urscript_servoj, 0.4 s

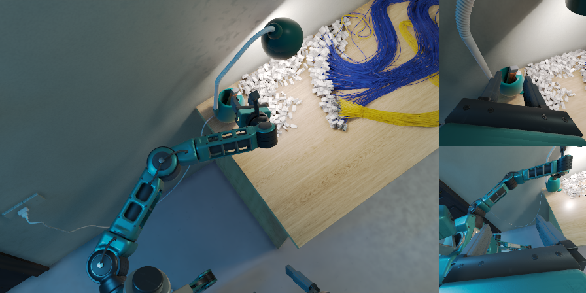R joints 83 32 -30 100 -56 87 -3, 361 -57 410, -15 88 -44, 97 5 -22, 94. L joints 97 32 -96 54 -141 98 77, 638 447 200, 20 81 -55, 90 -38 -22, 46. Torso joints 12. Camera 219 -51 1496, 20 30 -93, 83 -56 0
servoj([1.4541, 0.5670, -0.5200, 1.7466, -0.9788, 1.5255, -0.0509]) # right
rq_move(0) # right
servoj([1.6973, 0.5606, -1.6681, 0.9488, -2.4534, 1.7076, 1.3457]) # left
rq_move(129) # left
set_torso([0.012])

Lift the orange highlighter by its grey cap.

servoj([1.4504, 0.5686, -0.5193, 1.7482, -0.9787, 1.5248, -0.0528]) # right
servoj([1.6730, 0.4595, -1.6798, 0.7453, -2.4575, 1.6686, 1.3039]) # left
